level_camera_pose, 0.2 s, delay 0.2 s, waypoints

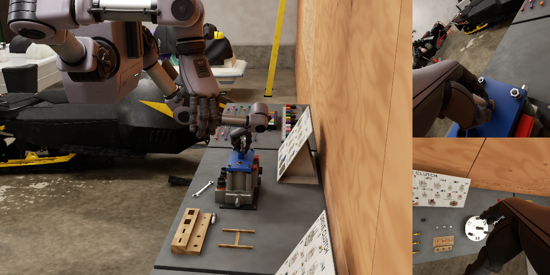R -37 302 1007, -36 89 29, 61 46 -64, 96, tips 15 -12 123, 26 105 124, 5 106 125, -16 106 122, -40 102 103. L 142 759 1966, 0 100 0, 73 0 -68, 15, tips 15 -29 124, 22 -61 125, 5 -58 125, -11 -40 62, -27 -37 56. Base. Camera 1753, -1 33 94, 100 2 0
R491575502464589529561546436096t500500500i500500500m500500500r500500500l500500500 L536690741500600500573500432015t500500500i500500500m500500500r500500500l500500500 B500500500

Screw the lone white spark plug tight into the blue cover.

R491575502464588530561546436096 L536690741501600500546500411000t501488497i499508498m500507497r500499496l500499497
